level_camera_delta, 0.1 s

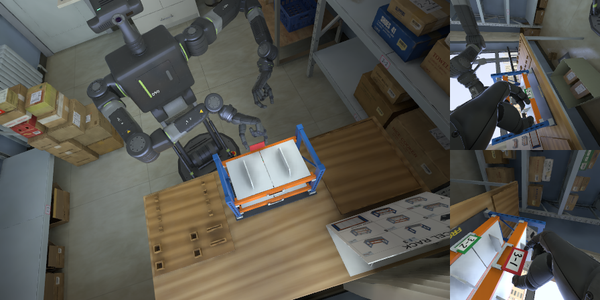R -33 814 427, 24 57 -78, 96 1 30, 39, tips 16 8 125, 15 81 126, 6 44 70, -10 41 62, -21 40 57. L 24 896 668, 39 64 -66, 86 0 51, 24, tips 15 -27 125, 24 -66 125, 6 -66 125, -10 -40 66, -22 -39 59. Base. Camera 1069, -17 88 44, 98 19 0

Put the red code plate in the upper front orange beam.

R501505499500500500496t500502500i499498500m500500500r500500500l500500500 L500500500500500500501t500500500i500499500r500500500l500500500 B500500500
